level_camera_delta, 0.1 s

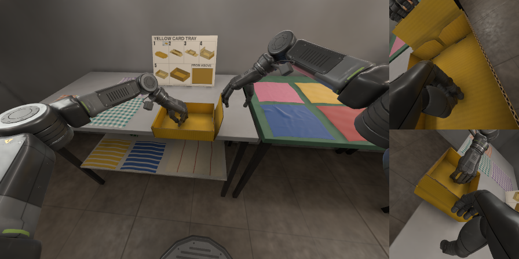R 165 306 448, 1 100 -1, -100 1 10, 57, tips 15 11 124, 21 83 125, 4 83 125, -12 84 122, -28 85 109. L -76 412 450, 1 100 1, -100 1 -8, 0, tips 13 -49 117, 23 -43 123, 3 -48 123, -12 -51 121, -28 -53 109. Base. Head 6 36. Camera 1267, -1 71 70, 100 2 0

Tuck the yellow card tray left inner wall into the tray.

R481495503500500500501t500500500i500500500m500501500r500500500 L497515499499500501500t495507503i505492503m498494504r500500500l500500500 B500500500
